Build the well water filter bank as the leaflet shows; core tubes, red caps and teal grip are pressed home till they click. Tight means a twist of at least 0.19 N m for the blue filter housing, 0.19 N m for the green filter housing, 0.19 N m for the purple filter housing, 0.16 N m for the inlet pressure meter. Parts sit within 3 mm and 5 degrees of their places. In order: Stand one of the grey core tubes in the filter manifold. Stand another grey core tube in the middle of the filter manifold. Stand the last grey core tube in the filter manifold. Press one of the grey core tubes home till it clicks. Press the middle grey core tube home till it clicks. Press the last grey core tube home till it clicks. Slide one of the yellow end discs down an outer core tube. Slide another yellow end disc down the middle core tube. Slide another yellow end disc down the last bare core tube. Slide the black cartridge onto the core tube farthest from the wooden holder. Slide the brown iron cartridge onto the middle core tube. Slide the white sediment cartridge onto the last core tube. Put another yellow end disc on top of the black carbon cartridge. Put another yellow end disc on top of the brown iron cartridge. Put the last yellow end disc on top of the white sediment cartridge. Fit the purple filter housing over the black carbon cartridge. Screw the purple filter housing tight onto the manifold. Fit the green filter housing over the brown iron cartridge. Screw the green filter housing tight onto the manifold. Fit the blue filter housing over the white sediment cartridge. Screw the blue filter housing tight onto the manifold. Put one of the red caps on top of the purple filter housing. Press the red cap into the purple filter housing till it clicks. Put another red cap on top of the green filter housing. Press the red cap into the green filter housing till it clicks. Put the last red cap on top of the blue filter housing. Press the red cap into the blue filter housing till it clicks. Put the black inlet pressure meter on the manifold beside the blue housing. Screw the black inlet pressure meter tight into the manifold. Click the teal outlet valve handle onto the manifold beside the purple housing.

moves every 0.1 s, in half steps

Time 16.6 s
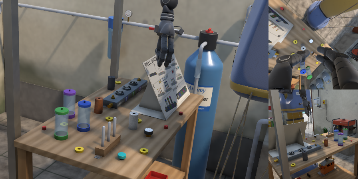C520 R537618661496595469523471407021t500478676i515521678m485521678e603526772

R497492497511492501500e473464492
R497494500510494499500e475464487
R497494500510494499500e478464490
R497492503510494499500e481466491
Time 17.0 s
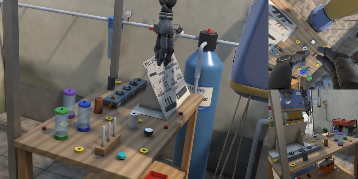C520 R536617661498597477529478407021t500478676i515521678m485521678e596518769

R497494503511494501500e481466491
R497494503511496501500e479464486
R498492504510496499500
R498492504510496499500e485470489
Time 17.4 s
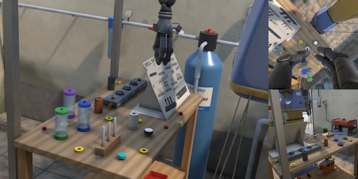C520 R536617663499599483531484406021t500478676i515521678m485521678e591511766

R497492506508496500500e488468490
R497492506508496500500e490472492
R500494506508496500500e491472490
R500494506508498500500
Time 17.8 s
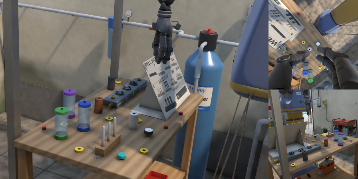C520 R535615665500599489535490407021t500478676i515521678m485521678e587504763

R498492507508498500500e493478493
R500492506507498499500e495480494
R498492504507498499500e493480493
R498494504506498500500e497486494
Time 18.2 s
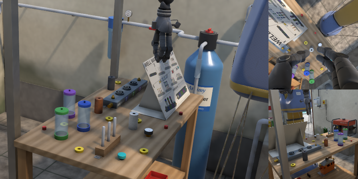C520 R534614667500600494536494407021t500478676i515521678m485521678e584499761

R498494504506498500500e499484496
R500494503506498500500e497484494
R501494501e500486494
R501496501503500500500e503496500
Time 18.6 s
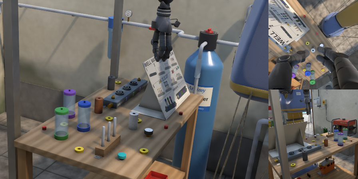C520 R534614668500600498537498407021t500478676i515521678m485521678e583495759

R501494501503500500500e503498500
R500496500503498500500e501496499
hold
R500496497
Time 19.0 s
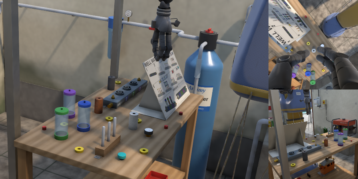C520 R534613669500600499538499407021t500478676i515521678m485521678e582493758

hold
R501498499
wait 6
R500498497
hold
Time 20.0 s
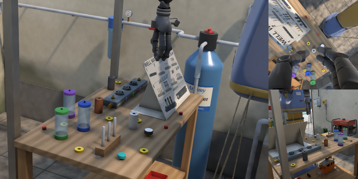C520 R534613670500600499538499407021t500478676i515521678m485521678e583493758

hold
R502498496
R498502489e494500497
R484510474501494501500e470480476
R470520455503488500500e442476460
